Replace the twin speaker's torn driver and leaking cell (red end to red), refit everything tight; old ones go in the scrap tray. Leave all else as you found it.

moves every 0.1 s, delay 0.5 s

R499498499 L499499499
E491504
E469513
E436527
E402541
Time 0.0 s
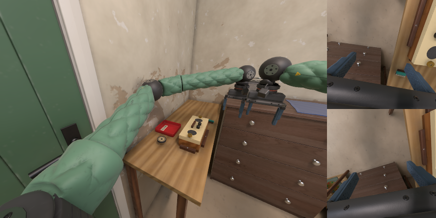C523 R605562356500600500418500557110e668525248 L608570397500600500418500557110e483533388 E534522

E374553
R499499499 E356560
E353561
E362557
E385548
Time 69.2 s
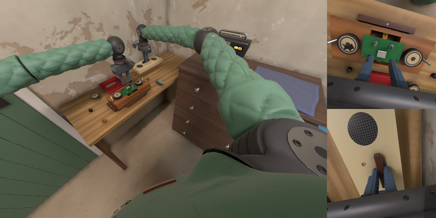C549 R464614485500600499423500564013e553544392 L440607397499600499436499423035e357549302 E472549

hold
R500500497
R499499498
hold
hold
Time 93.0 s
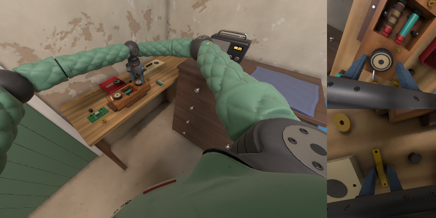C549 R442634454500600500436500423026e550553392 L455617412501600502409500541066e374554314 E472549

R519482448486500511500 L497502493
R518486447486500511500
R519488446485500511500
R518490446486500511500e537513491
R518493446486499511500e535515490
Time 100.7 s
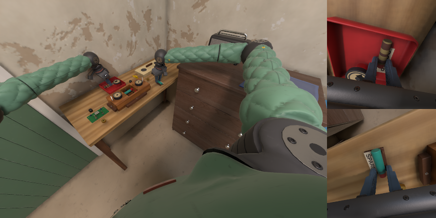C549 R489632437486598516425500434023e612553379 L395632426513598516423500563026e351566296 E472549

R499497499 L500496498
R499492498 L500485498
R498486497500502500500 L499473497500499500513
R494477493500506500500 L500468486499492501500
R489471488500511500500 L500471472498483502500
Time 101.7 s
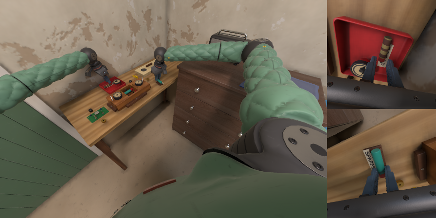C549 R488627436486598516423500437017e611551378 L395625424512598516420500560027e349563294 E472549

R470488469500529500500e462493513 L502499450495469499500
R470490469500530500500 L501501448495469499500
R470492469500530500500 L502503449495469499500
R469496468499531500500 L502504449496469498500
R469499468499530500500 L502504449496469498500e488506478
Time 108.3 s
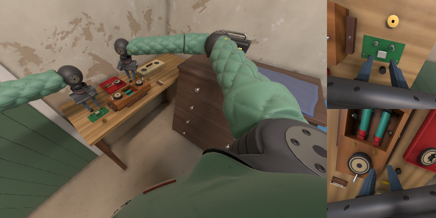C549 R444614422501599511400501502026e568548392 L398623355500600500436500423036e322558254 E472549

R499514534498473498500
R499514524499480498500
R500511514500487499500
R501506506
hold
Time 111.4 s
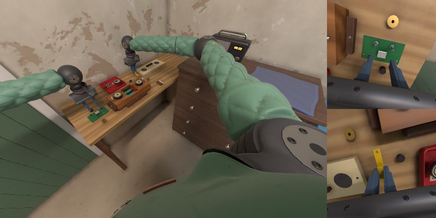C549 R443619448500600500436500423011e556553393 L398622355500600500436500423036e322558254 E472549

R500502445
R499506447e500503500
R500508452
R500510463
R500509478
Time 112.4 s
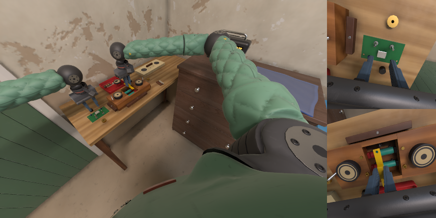C549 R442615399500600500436500423011e568548392 L398622355500600500436500423036e322558254 E472549

hold
R500504499
R500509499
R500513499
R501513500
R501512499
R501510499
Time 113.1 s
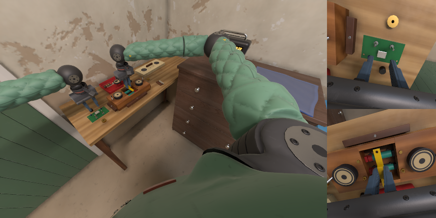C549 R441616397500600500436500423011e568549392 L398622355500600500436500423036e322558254 E472549

R500506499
hold
hold
hold
L500506500
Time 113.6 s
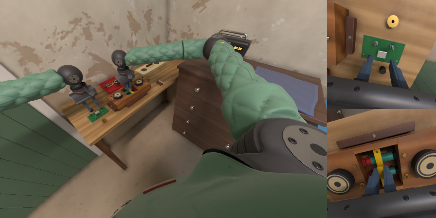C549 R441623397500600500436500423011e567552392 L398622355500600500436500423036e322558254 E472549

R500500499500500500515 L500513499
L500519498e502510503
L500522498500499500500e503511504
L500520499e503512504
L501515499500500500464e504510506
L501508499
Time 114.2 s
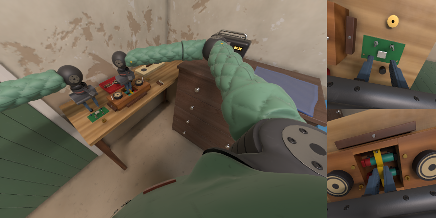C549 R441624398500600500436500423011e567553392 L397623355500600500436500423036e322559254 E472549

hold
R501497499
R501496499
R501490499
R501483501500500500503
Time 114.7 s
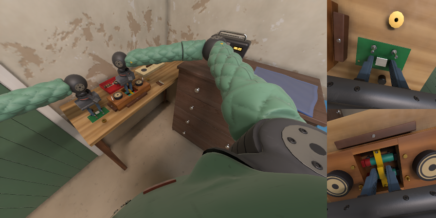C549 R441625397500600500436500423026e567553392 L397634355500600500437500423036e322563255 E472549

R503476511500505500500
R507474523500511500500
R511479536501517500500
R512486544501520500500 L501498500
R513493547500521500500 L501492500
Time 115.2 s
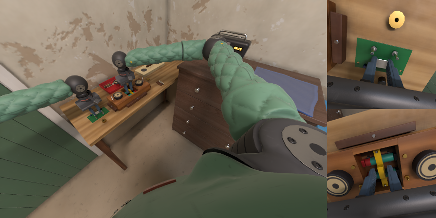C549 R441624397500600500436500423026e567552392 L397635355500600500436500423022e322563254 E472549

R513496548500522500500e496501500 L501485500e502501504
R513498548500523500500e494501501 L501474500e502491506
R513499547501522500500 L504465502
R513500548501522500500 L509454507
R513501546501521500500 L515452513
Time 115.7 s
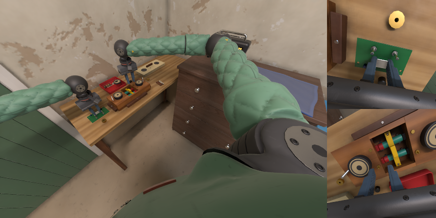C549 R445614411500600500421500438029e570548392 L397635355500600500436500423022e322564254 E472549

R513502547500522500500 L521454521e515481532
R513503548500522500500 L527460527
R512503546501521500500 L533471531
R512503547501522500500 L537479535
R512503546501521500500e472505502 L538490537e532498548
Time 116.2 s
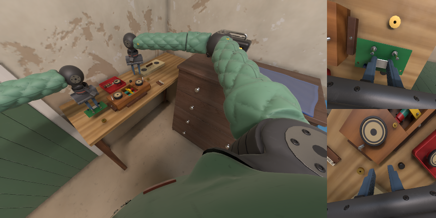C549 R452613437500600500403500474029e571548392 L399620356500600500436500423022e323557256 E472549

R512504545501521500500 L538497538e535501548
R512503546501522500500 L539503538e537506547
R512505546501522500500 L538509537e538510544
R512505545501521500500 L535515535e536511540
R510505540501519499500 L531517530
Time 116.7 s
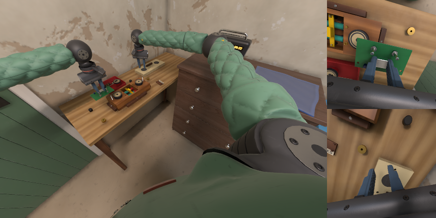C549 R458615462500600499401500514029e565550392 L414602371500600499436500423022e332548274 E472549

R507502530501515499500 L523517521501501500500
R504500519502510500500 L513515512
R503498508502505500500 L505508504
hold
hold
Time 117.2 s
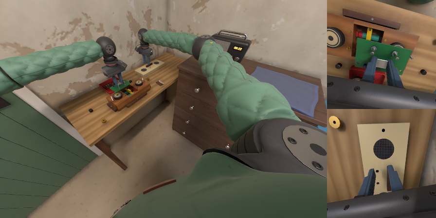C549 R465619486500600499414500551029e551552392 L433606391500600499436499423022e350550296 E472549

hold
L499504499
L499510499
L500512498500499500500
L500511498
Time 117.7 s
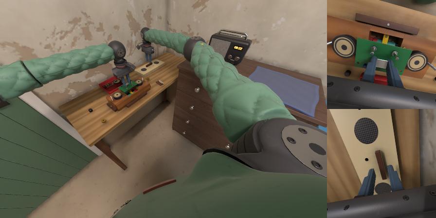C549 R467620496500600500423500564029e542553392 L440612397500600500436500423022e357553302 E472549

L500510499
L500509499
hold
hold
hold
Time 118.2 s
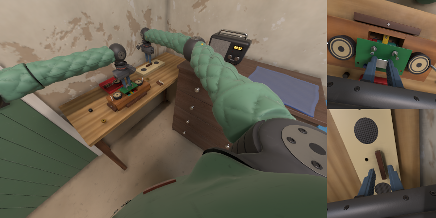C549 R467620496500600500423500564029e542553392 L440616397500600500436500423022e357555302 E472549

R500506498 L499500499
R501515499
R501519499
R500516498
R500509497
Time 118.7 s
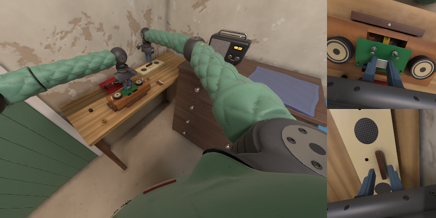C549 R467620496500600500423500564029e542554392 L440620397500600500436500423022e357557302 E472549

R500502497500500500500 L500500498
hold
R499497498500500500471
R500497498
hold
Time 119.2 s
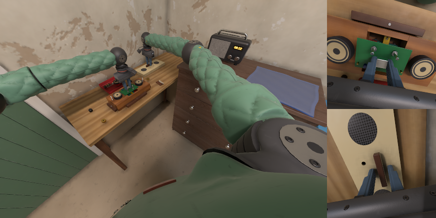C549 R467628496500600500423500564029e540557391 L440620398500600500436500423022e357557302 E472549

hold
L500500499500500500513
hold
hold
hold
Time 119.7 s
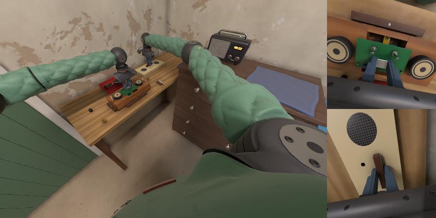C549 R467629496500600500423500564013e540558391 L440620397500600500436500423022e357557302 E472549

R500497497
R499491496
R498484494
R492477486
R486473475 L500497498
R478473464 L500492498
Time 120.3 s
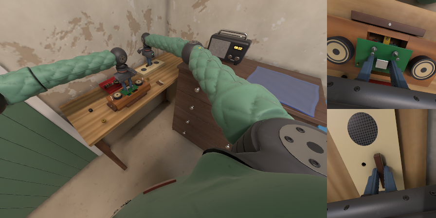C549 R467629496500600500423500564013e540558391 L440620398500600500436500423035e357558302 E472549

R473475457 L499484497e503495503
R470478453 L495472490500497500500e498489499
R469481450 L490464481500493500500
R470483451 L485469467500488500500
R469484451 L480480457500484500500e473495474
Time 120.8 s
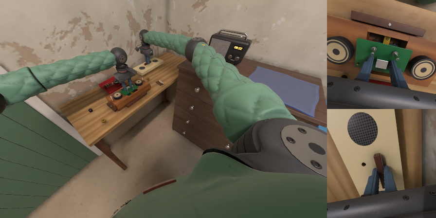C549 R464622491500600500423500564013e545554392 L440620397500600500436500423035e357557302 E472549

R468486451 L477490452500482500500e470499469
R469487451 L477496451500481500500e470503466
R469488450 L477500450500481500500e470505465
R469488450 L478502450499481500500e472506463
R469488450 L477505450499481500500e473507461
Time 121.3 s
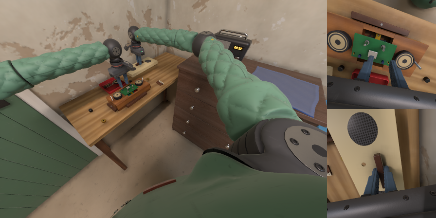C549 R449612468500600500423500564013e552548392 L437607390500600500444500417035e351551296 E472549

R469489451 L477507450500481500500e475509460
R470490452e474498499 L478508452500482500500e476509461
R471491454e474498498 L480509455499483499500e479509460
R478492465e479499498 L484507465499487499500
R486495475 L490505476499492500500
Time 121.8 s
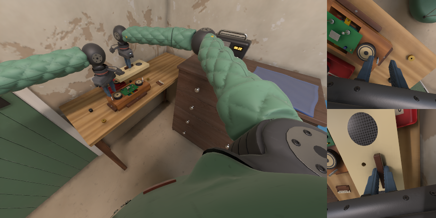C549 R433606443500600500423500564013e550545392 L425606365500600500474500403035e335550277 E472549

R495497489 L496501489500496501500
hold
R502498500
hold
L501499499
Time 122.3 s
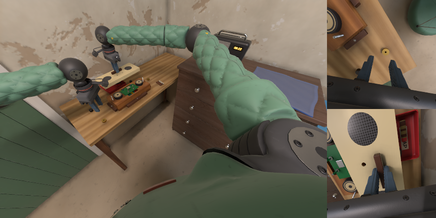C549 R418602421500600500423500564013e543542392 L414610343501600500505500400035e323552257 E472549

hold
hold
R502497499 L502499500
hold
hold
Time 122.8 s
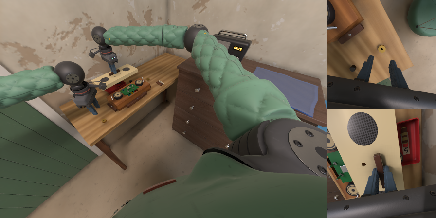C549 R417602418500600500423500564013e541541392 L413611340500600500509500400035e322552254 E472549

L501498499
hold
R504498498
R508497494
R515496488
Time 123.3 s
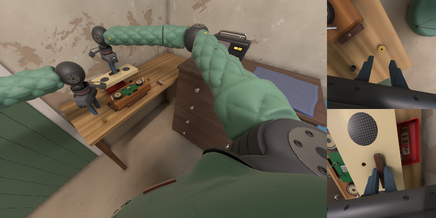C549 R417602418500600500423500564013e542541392 L413611340500600500509500400035e322553254 E472549

R523495482
R532496475
R539498470
R539503469
R532510474
R521518482e514512500
R509524492e503513500
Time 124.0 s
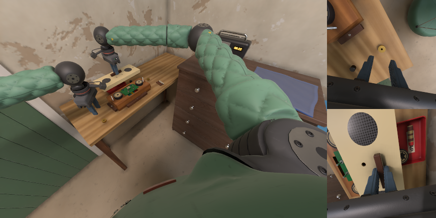C549 R423601413500600500423500564013e548541392 L413611340500600500509500400035e322553254 E472549

R502524497e495514501
R500517498e495512501
R500509499 L501496499500500500500
R502510498
R501505499 L501498499
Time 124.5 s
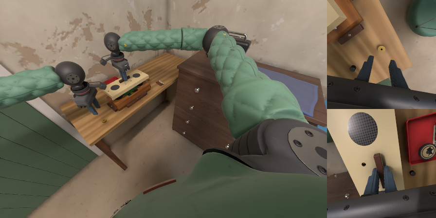C549 R438605400500600500423500564013e565543392 L413611340500600500509500400035e321553254 E472549

hold
R500499499
hold
hold
R501499499500500500516
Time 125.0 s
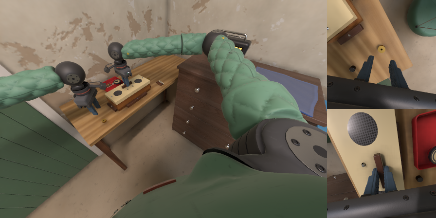C549 R439615400500600500423500564013e565547392 L413611340500600500509500400035e322553254 E472549

hold
hold
hold
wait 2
R500494499
R500486499
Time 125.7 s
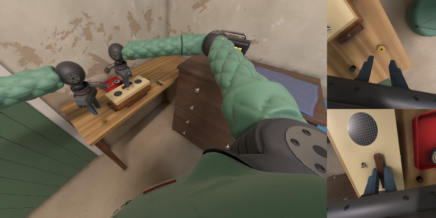C549 R439615400500600500423500564018e565547393 L413611340500600500509500400035e322553254 E472549

R504479505500499500507
R511476515500496500500
R518480527500492500500
R524488536500489500500
R528496543500488500500
R529502544500488500500e514503498
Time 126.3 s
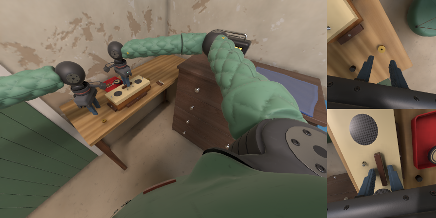C549 R439612400500600500423500564029e565547392 L413611340500600500509500400035e322553254 E472549

R529507543501488500500
R527510541501488500500
R527515541501488500500 L500502499
R525518539500489500500 L500510499
R524523536500490500500 L500521499
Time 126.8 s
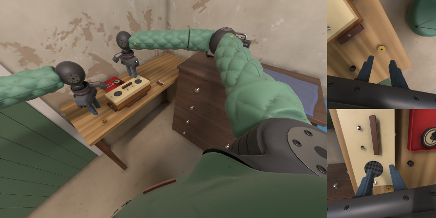C549 R450606417500600499413500550036e573544391 L413611340500600500509500400035e321553254 E472549

R520529530501491500500 L500531499
R514530520501493500500 L500532499
R507524510 L500526498
R503515503 L500515498e502508503
hold
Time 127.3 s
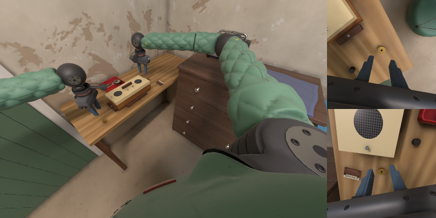C549 R464614439500600499405500531036e580548390 L413614340500600500509500400035e321554254 E472549

L500499499
hold
hold
R499499499
hold
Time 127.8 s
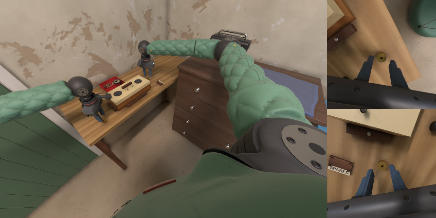C549 R469627447500600500403500523036e582554389 L413627340500600500508500400035e322561254 E472549

R498499499 L499499499
hold
hold
hold
R499507499e489504502 L499507498
R499515500 L499515498
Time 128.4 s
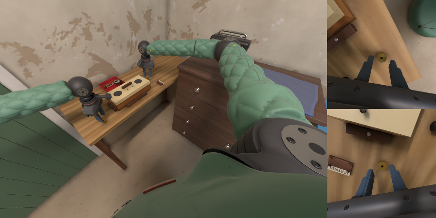C549 R469627447500600500403500523036e582554390 L413627340500600500509500400035e322560254 E472549

R499518500 L499519499
R500516499500500500465 L500516499500500500464
R500508499 L500508499
hold
hold
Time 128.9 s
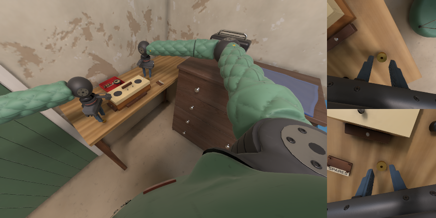C549 R468628447500600500403500523036e581554390 L413628340500600500509500400035e322561254 E472549

hold
hold
R500497499 L500498499
R500491498500499500500 L500493500
R499483497500497500500 L501487502500499500500
